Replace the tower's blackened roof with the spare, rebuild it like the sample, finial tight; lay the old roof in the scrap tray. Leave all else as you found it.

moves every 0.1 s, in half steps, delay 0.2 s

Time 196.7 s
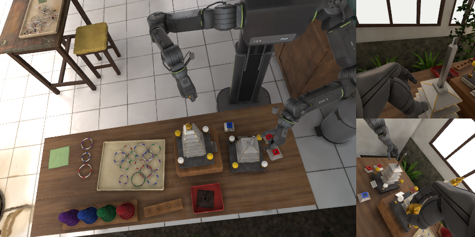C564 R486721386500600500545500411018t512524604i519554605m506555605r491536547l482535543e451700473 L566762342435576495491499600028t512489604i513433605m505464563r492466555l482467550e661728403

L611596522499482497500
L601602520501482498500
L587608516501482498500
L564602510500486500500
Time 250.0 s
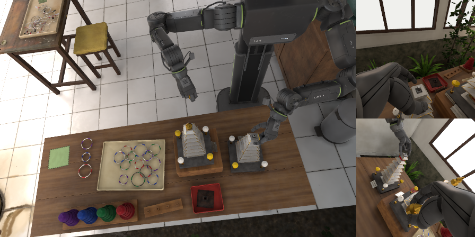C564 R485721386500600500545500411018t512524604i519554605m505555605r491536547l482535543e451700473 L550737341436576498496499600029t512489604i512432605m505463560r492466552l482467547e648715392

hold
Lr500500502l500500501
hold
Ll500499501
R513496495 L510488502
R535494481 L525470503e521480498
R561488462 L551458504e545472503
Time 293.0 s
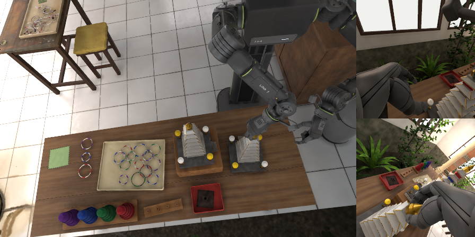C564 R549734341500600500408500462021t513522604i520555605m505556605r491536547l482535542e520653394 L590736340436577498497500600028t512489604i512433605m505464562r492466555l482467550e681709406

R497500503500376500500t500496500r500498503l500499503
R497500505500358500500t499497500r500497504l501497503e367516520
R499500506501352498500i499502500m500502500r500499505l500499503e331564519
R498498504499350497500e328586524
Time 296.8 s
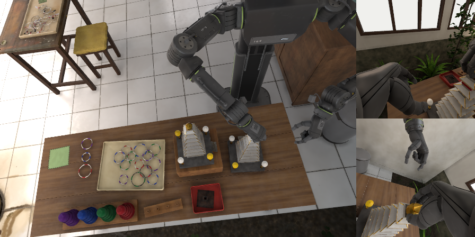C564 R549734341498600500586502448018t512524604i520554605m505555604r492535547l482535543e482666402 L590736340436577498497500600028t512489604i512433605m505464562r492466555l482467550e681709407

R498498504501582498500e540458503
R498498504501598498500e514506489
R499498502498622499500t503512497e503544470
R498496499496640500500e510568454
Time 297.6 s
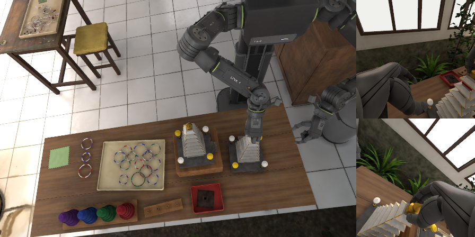C564 R549734341500600501481501402018t513524604i520555605m505555604r491536547l482535543e493656400 L590736340436577498497500600028t512489604i512433605m505464562r492466555l482467550e681709406

R497496503500508500500
Rt504511497i499493498m500494498
hold
hold
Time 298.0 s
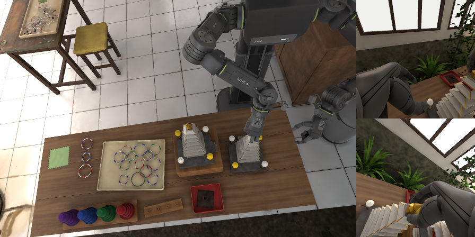C564 R550734341500600500464500407018t511524604i520554605m505556605r491536547l482535543e497657397 L590736340436577498497500600028t512489604i512433605m505464562r492466555l482467550e681709406

R498498504500502500500t502506499i499497499m500497499 L473492505500498504500
R498498504500504500500t499500500i499500500m499500500 L446482508499494511500
R498496504t500499500i500501500m500501500 L413470513497490521500
R497490503t500499500i500502500m500502500 L391460516496486527500
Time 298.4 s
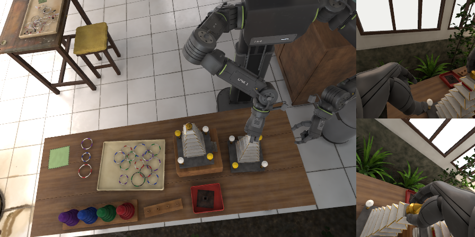C564 R550734341500600500463500407019t512524604i520555605m505556605r491536547l482535543e498657397 L588736340435576498497500600028t512489604i512433605m505464562r492466555l482467550e680709406

R497466503500498500500t501498500i500502500m500502500 L382458518496484533500
R498438504500496500500t500497500i500503500m500503500 L382458518496486533500
R498408504500492500500t501492500i500507500m500507500r500500502l500500502 L399476513496488527500
R500392504500492500500m500505500r500499503l500499503 L424492507498492519500e438534482
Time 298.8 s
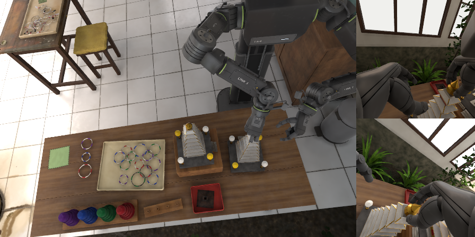C564 R549732341500600500462500407023t511522604i520557605m505558605r491536547l482535543e498656397 L574730342427568493490500600028t512489604i512433605m505464562r492466555l482467550e671714401

R501388503500490500500m500504500r500498506l500498505 L455502501e461518489
R501394503500490500500 L479504502e481506493
R503416503r500500503l500500502
R501438503r500500502l501500501
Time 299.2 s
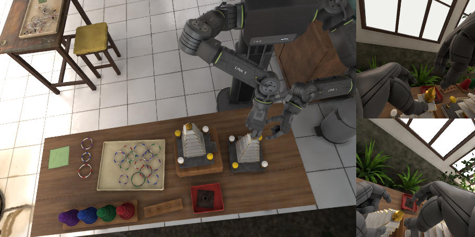C564 R549715341500600500467500406037t512515604i520564605m505564605r491534552l481533547e495651402 L559728343419558488485500599028t512489604i512433605m505464562r492466555l482467550e660721398

R501466503l501500501
Rr500500502
R501494503l500500501
Rl500500501
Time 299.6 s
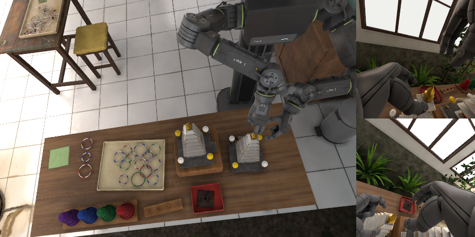C564 R549705341500600500469500405037t512514604i520564605m505565605r491534554l482533548e494647405 L559728343419557488485500599028t512489604i512433605m505464562r492466555l482467550e660721398

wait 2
L480512504500486500500
L461524504498472499500
L447534500498464499500
L447534495497464501500t500497500i500503500
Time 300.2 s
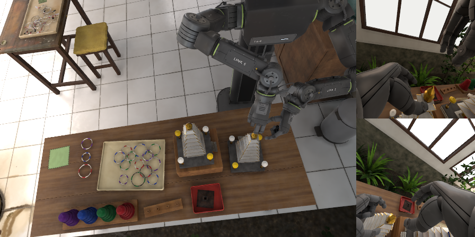C564 R549705341500600500469500405038t512514604i520564605m505565605r491534555l482533550e494647405 L559728343419558487484500599028t512489604i512433605m505464562r492466555l482467550e659721398

L462524496499474502500t500492500i500509500
L478514499499484502500t500488500i500512500
L493504501t500489500i500513500
Lt500490500i500506500
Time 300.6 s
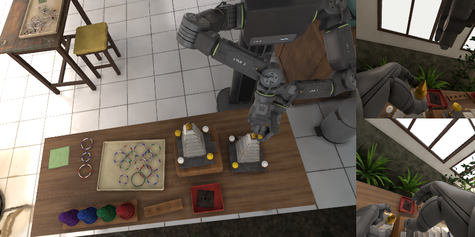C564 R549705341500600500469500405038t512514604i520564605m505565605r491534555l482533550e494647405 L551734342423557472466500594024t512486604i512436606m505464562r492466555l482467550e647728398

Lt501499499i501507498
Lt502483494i504523491m500500498r500500499l500500499
Lt505465481i508538477m500500497r500500497l500500498
Lt507457471i511544466l501500498
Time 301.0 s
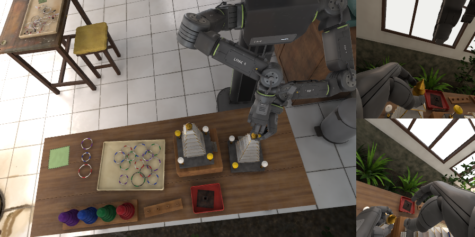C564 R549705341500600500469500405038t512514604i520564605m505565605r491534555l482533550e494647405 L550734342424557469463500593011t513477605i512443606m505464562r492466555l482467550e645729398

Lt507458472i511543467m500500497l501500498
Lt507457472i511545466r500500498l501499498
Lt507460473i512547466m500500497r500500498
Lt507461474i512548465r500500498l500500498
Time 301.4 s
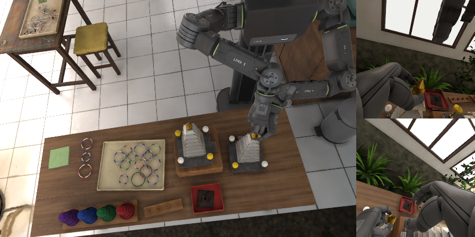C564 R549705341500600500469500405038t512514604i520564605m505565605r491534555l482533550e494647405 L550734342424557470463500593007t513474603i513444605m505464559r492466553l482467548e645729398

L505498498500508500500
L505498498500520500500m500500498r500500498l500500498
L506498496500532500500e536474494
L504498495500538500500
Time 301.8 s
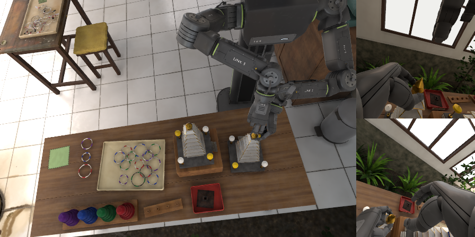C564 R549705341500600500469500405038t512514604i520564605m505565605r491534555l482533550e494647405 L549734342424557470463500593006t512472603i512442604m506464556r492466551l482466546e645729398

L504498495500542500500i512548466m500499498r499499498l500499499
L504498495500544500500
L504496495500544500500
L503496495500544500500
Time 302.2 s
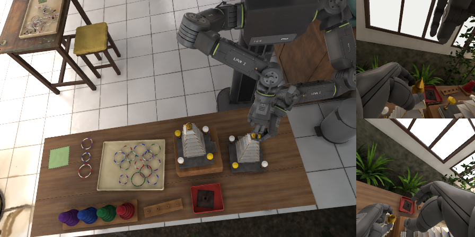C564 R549705341500600500469500405038t512514604i520564605m505565605r491534555l482533550e494647405 L550735342420557482479500598007t514472603i512443604m506464554r492466549l482466544e650725397

L503496495500536500500
hold
L503496499
Lt504460472i511547467r500499499l500500499
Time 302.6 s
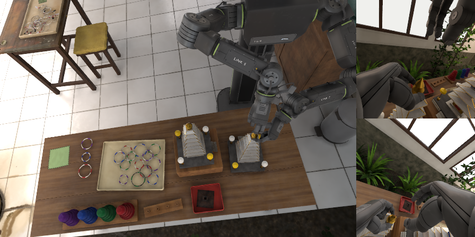C564 R549705341500600500469500405038t512514604i520564605m505565605r491534555l482533550e494647405 L550735342418558504505500600007t515473603i512443604m506463553r491465547l482465544e655719395

hold
hold
L502496501500514500500e504472491
L501496498500522500500
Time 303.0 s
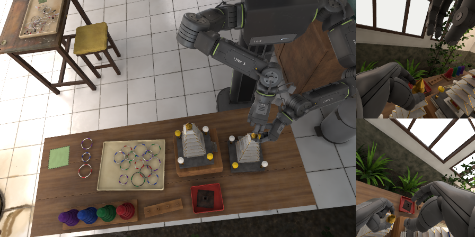C564 R549705341500600500469500405038t512514604i520564605m505565605r491534555l482533550e494647405 L550735341419558507509500600007t515473603i512443604m506463553r491464547l482465543e655717395

L501496498499522502500
L503496499
hold
hold
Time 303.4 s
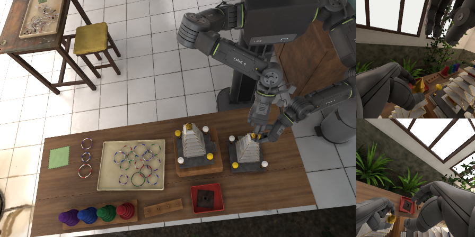C564 R549705341500600500469500405038t512514604i520564605m505565605r491534555l482533550e494647405 L550735341419558513517500599007t514473603i512443604m506463553r491464547l482465543e656713393

hold
hold
L500496500500512500500
L501496498500520500500
L501496498500520500500
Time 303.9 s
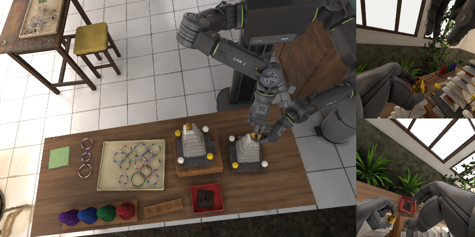C564 R549705341500600500469500405038t512514604i520564605m505565605r491534555l482533550e494647405 L550735341419557515519501598007t514473603i512443604m506463553r491464547l482465543e656713393

hold
hold
hold
hold
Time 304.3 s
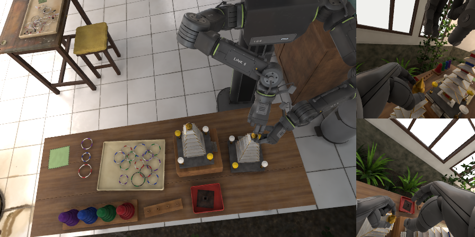C564 R549705341500600500469500405038t512514604i520564605m505565605r491534555l482533550e494647405 L550735341421557521526501596008t515473603i513443604m506463553r491464547l482465543e656709392

hold
L503496499500514500500
L506496496500522500500
L507496494500520500500
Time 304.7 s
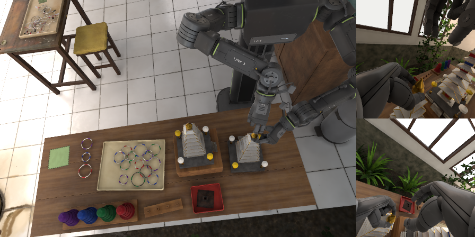C564 R549705341500600500469500405038t512514604i520564605m505565605r491534555l482533550e494647405 L549735342421557522528501596007t514472603i513443604m506463553r491464547l482465543e656709392

hold
hold
hold
Lt504461473
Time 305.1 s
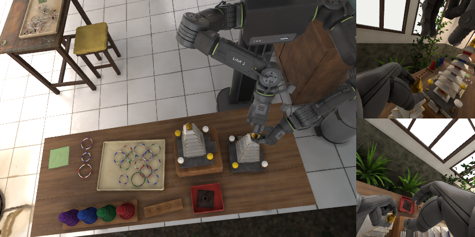C564 R549705341500600500469500405038t512514604i520564605m505565605r491534555l482533550e494647405 L549735342424558530537501593006t514472603i513444604m506463553r491464547l482465543e655708391

hold
R491498509t500497500i500504500m500503500 Lt501477490i505528489e501492498
R470494526 L508496497500496500500t501500500i500501500
R445490547e447484548 L510496498500494500500t500501500i500499500
R422486570e427478572 L507496503500492500500t500499499i500497500
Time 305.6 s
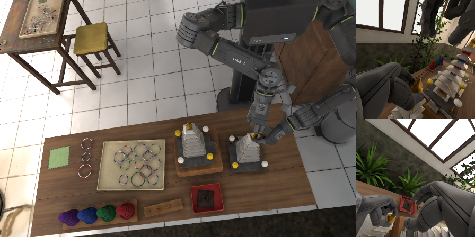C564 R549705341500600500469500405038t512514604i520564605m505565605r491534555l482533550e494647405 L549735342424558530537501593006t513472603i513444604m506463553r491464547l482465543e655707391

R417486576e425484578 L506496505500490500500t499498499i500497500
R425488567 L502496505500490500500t499499499i500497500
R446492546 L513488500500492500500t499511500i500489501m500501504r500500502l500500502
R471496524 L537474491500494500500t499515501i500488501m500501506r500501503l500501502
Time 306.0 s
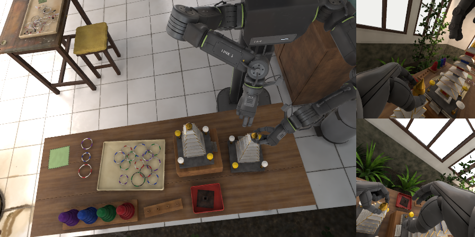C564 R540703348500600500469500405044t512512604i520568605m505567605r491534555l482533550e483644415 L550735341423557528534500594012t514477604i513442604m506463553r491464547l482465543e656705391

L569470490500490496500t499512501i500491501m500501507r500502506l501502505
L597476494498480486500t499505501i500498500m500500505r500501505l500501503
L617492503497472479500i500502500m500500503r500500503l500500502e579466534
L623506510497466472500t500499500i500504500m500500502r500500502l500500501
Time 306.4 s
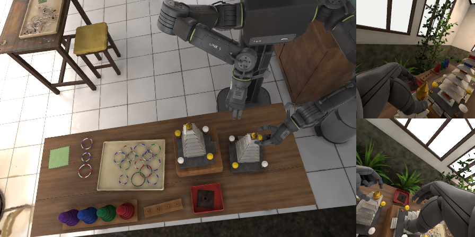C564 R531702356500600500469500405044t512511604i520568605m505568605r491534555l482533550e477645421 L553732340422558524530500595028t513487604i512430605m506464557r491465549l481466544e659703392

L621518514497464472500r500500502l501500501
R498498504 L617524514495464472500l501500501
L605522511496468474500r500500502l500500501
L586518509498476481500l500500501
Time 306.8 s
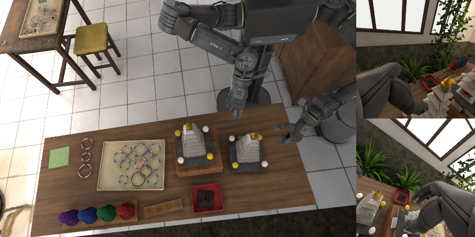C564 R532702356500600500469500405044t512511604i520568605m505568605r491534555l482533550e477645421 L573732339427568510513499599028t512489604i513432605m506464562r492466554l482467548e672699398

L559510505499486488500l500500501
hold
hold
L503500503l501500501
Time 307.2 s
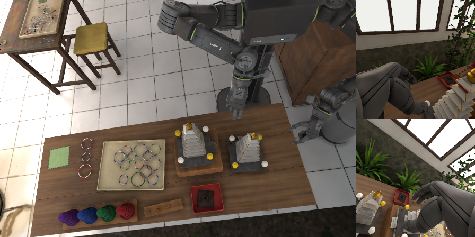C564 R532702356500600500469500405044t512511604i520568605m505568605r491534555l482533550e477645421 L588735340435576498498501600028t512489604i513433605m506464562r492466556l482467549e681699404

hold
hold
hold
hold
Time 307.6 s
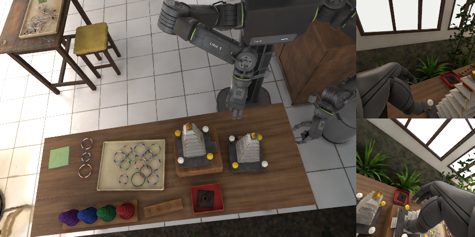C564 R532702356500600500469500405044t512511604i520568605m505568605r491534555l482533550e477645421 L590736340436576497497501600028t512489604i513433605m506464562r492466556l482467550e682699405

hold
hold
hold
hold
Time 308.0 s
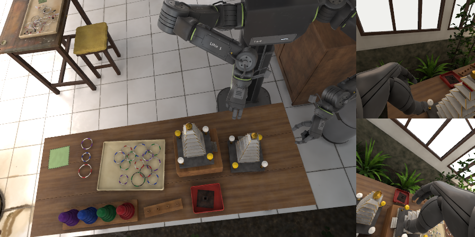C564 R532702356500600500469500405044t512511604i520568605m505568605r491534555l482533550e477645421 L590736340436576497497501600028t512489604i513433605m506464562r492466556l482467550e682699405

hold
hold
hold
hold
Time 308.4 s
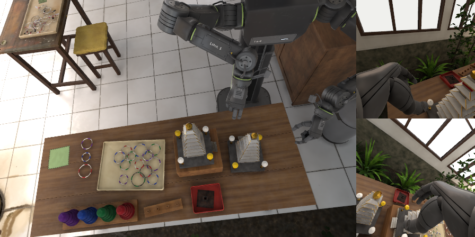C564 R532702356500600500469500405044t512511604i520568605m505568605r491534555l482533550e477645421 L590736340436576497497501600028t512489604i513433605m506464562r492466556l482467550e682699405

done
